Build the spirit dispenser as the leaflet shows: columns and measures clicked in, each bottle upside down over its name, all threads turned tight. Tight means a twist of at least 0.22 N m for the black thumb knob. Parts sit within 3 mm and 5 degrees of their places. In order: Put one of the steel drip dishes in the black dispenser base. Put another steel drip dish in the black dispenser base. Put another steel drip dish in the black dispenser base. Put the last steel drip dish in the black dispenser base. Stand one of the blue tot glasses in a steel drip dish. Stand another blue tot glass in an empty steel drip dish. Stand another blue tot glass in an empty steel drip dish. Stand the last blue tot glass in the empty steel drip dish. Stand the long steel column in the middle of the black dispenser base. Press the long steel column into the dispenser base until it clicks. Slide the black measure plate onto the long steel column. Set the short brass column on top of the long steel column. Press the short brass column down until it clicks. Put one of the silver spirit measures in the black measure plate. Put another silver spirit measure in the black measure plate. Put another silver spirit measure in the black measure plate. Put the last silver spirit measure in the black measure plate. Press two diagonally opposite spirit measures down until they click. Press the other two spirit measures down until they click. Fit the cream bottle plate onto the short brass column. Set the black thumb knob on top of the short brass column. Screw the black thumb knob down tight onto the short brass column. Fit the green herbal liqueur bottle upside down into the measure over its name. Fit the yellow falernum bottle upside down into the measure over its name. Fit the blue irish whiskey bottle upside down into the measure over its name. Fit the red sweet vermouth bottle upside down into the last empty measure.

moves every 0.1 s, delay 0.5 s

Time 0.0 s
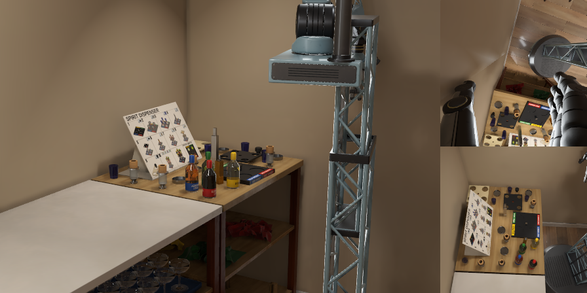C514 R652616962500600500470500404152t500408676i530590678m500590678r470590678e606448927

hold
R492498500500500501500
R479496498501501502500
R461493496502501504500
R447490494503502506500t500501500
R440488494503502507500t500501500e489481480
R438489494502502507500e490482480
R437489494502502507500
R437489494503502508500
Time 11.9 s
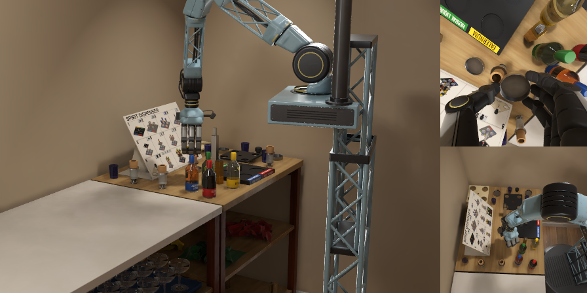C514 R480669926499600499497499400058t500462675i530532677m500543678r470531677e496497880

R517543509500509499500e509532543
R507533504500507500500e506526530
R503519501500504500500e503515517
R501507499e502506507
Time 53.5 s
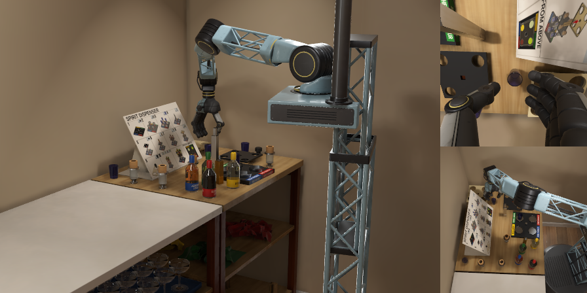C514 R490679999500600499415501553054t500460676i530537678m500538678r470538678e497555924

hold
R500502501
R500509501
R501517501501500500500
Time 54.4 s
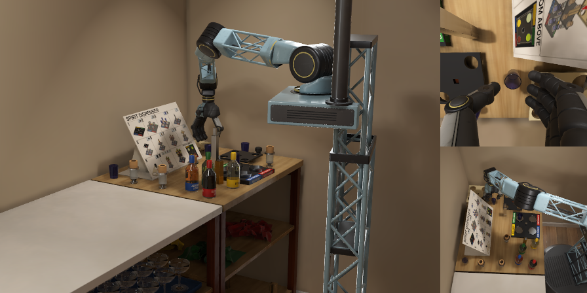C514 R490684999499600499417500555054t500460676i530537678m500538678r470537678e498559926

hold
hold
hold
Rt500503500i500497500m500496500r500497500
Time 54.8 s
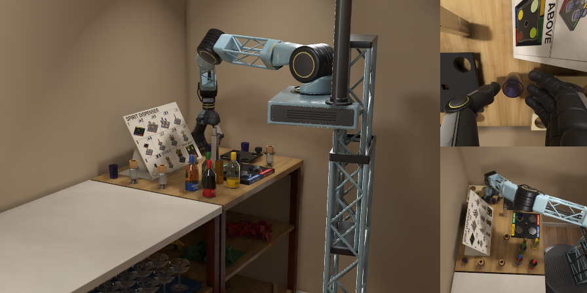C514 R490693999499600500417499555054t500460676i530537678m500538678r470537678e499567927

Rt500507500i500493500m500493500r500493500
Rt500510500i500490500m500490500r500490500
Rt500512500i500489500m500489500r500489500
Rt500501500i500499500m500499500r500499500
Rt500504499i500499499m500498499r500499499
Rt500505498i500499499m500496498r500499499
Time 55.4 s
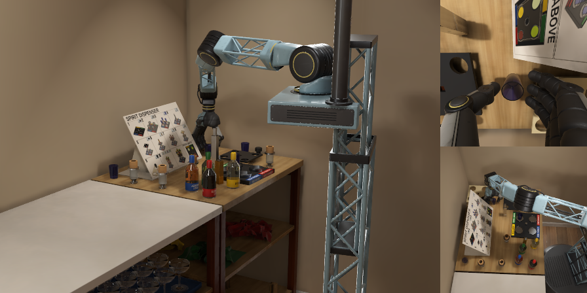C514 R490694999499600500417499555051t500461676i530536678m500536678r470536678e499567927

Rt500507498i500497499r500497499
R500492499i500497500m500495499r500497500
R500479500500499500500t500506499
R500462500i500498500m500494499r500498500
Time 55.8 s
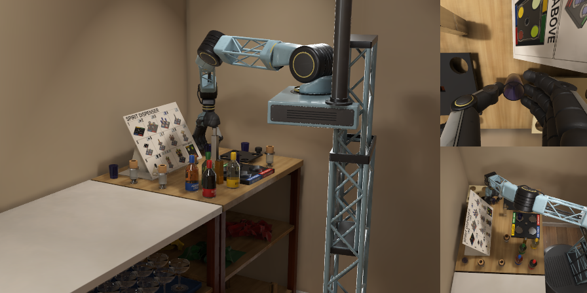C514 R490694999499600500417499555037t500469676i530528678m500529679r470528678e499567927

R500449500500498500500m500493499e499462494
R501440497500497500500t500505499i500498500m500492498r500498500
R502437493500497501500m500491498
R503440483499497500500t500505499
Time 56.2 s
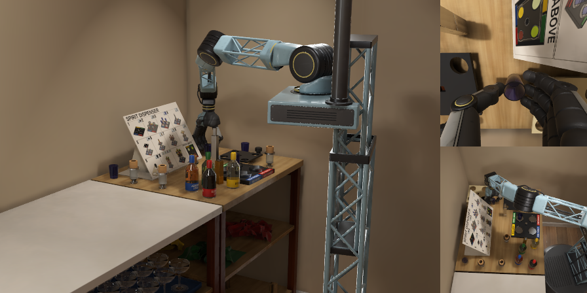C514 R490694999499600500417499555035t500471675i530526677m500529678r470526677e499566927

R505445471499496500500
R508455459500496500500e492447465
R511466449500497500500e493448460
R512478442499497500500e494454459
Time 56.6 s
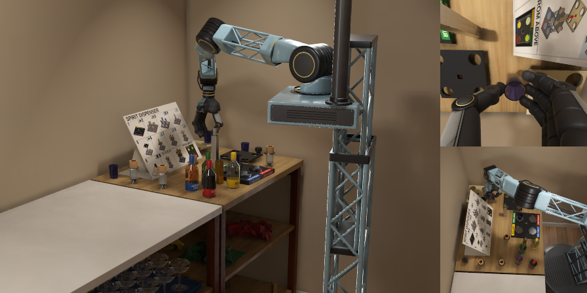C514 R491671999499600501415498552034t500472675i530524677m500530678r470524677e497546921

R513487439499497499500e495459458
R513491438499497499500
R513493437499497499500
R513494437499497500500
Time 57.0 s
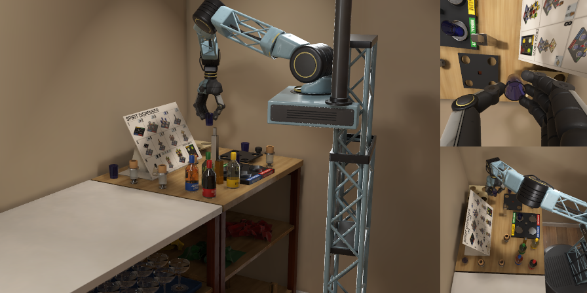C514 R493652999497600501412497548034t500472675i530523677m500530678r470523677e495530912

R513494437499497500500e506466462
R513498438500497499500e508469465
R513506438500497499500
R511520443499496500500
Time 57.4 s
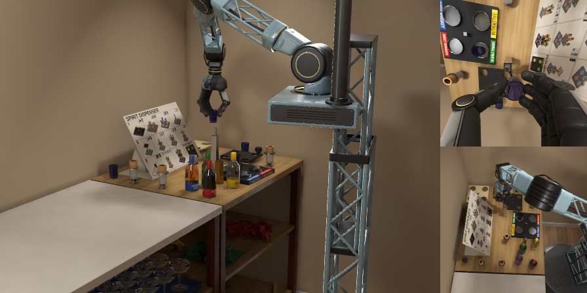C514 R498645990497600501410496544034t500472675i530523677m500529678r470523677e493511894

R509535452499496500500
R507548467499496500500
R505557480499496500500
R502559491500497500500
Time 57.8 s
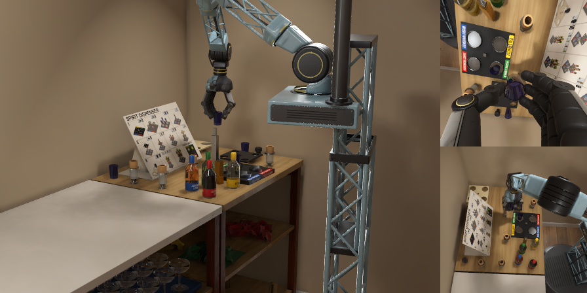C514 R503643965496600502409496540034t500472675i530523677m500529678r470523677e496497879

R501556496500498500500
R501546498500498501500
R500532500
R501518501
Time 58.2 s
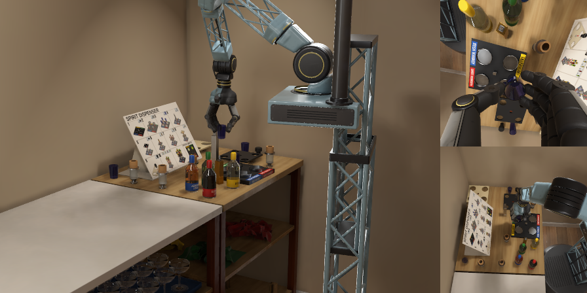C514 R507659943496600501406496534034t500472675i530523677m500529678r470523677e494498879

hold
hold
hold
hold
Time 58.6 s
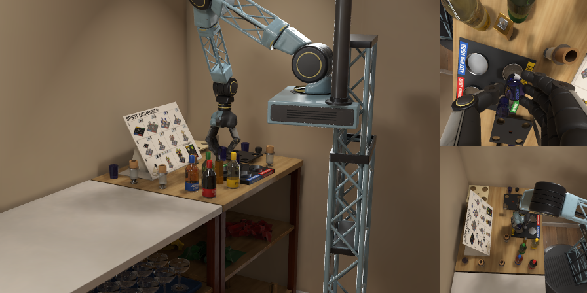C514 R507679942496600501405496532034t500472675i530523677m500529678r470523677e490510888

hold
R499508499499499499500
R499515498499499498500
R499515499499500498500
